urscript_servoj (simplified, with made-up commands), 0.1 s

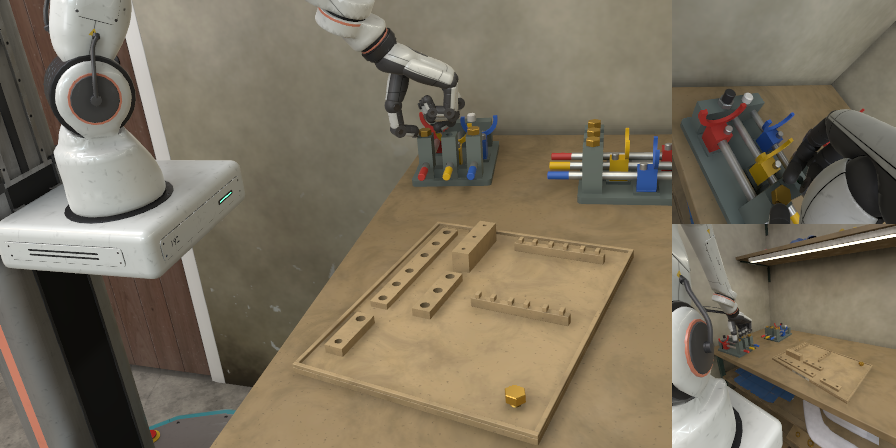R joints -46 16 123 -64 10 68, 462 402 94, 0 0 -100, 84 55 0, 14, tips 24 42 155, 25 92 157, 9 62 105, -14 57 94, -31 55 84. Torso joints 546. Base. Camera 798 -847 541, -36 83 -42, 93 34 -13
servoj([-0.7991, 0.2863, 2.1517, -1.1111, 0.1724, 1.1933])
rq_move(229)
set_thumb([0.024, 0.042, 0.155])
set_index([0.025, 0.092, 0.157])
set_middle([0.009, 0.062, 0.105])
set_ring([-0.014, 0.057, 0.094])
set_little([-0.031, 0.055, 0.084])
set_torso([0.546])
set_base([0.000, 0.000, 0.0000])

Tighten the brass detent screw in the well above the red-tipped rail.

servoj([-0.7839, 0.2852, 2.1527, -0.9684, 0.1307, 1.0183])
rq_move(242)
set_thumb([0.024, 0.046, 0.155])
set_index([0.025, 0.086, 0.157])
set_ring([-0.014, 0.057, 0.093])
set_little([-0.030, 0.055, 0.085])
set_base([0.000, 0.000, -0.0003])
